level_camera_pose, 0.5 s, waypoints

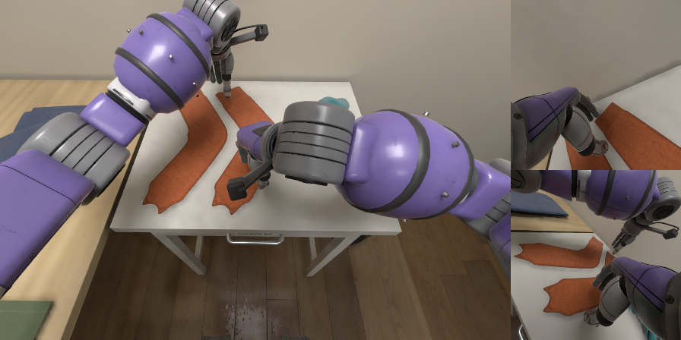R -3 363 244, -2 100 4, -40 -5 92, 48, tips 15 16 124, 21 79 125, 4 79 125, -12 80 122. L -76 363 503, 1 100 -4, 23 -4 -97, 47, tips 15 -16 124, 21 -78 125, 4 -78 126, -12 -79 122. Base. Head 0 56. Camera 1216, 0 83 56, 100 0 0
R499591311498600504460495592048t500500500i500500500m500500500r500500500 L481591376501600496523496403047t500500500i500500500m500500500r500500500 B500500500 E500500

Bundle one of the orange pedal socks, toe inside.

R488604308498600505458494590050t500498500i500501500 L484604386501600496525496403048t500501500 E499500
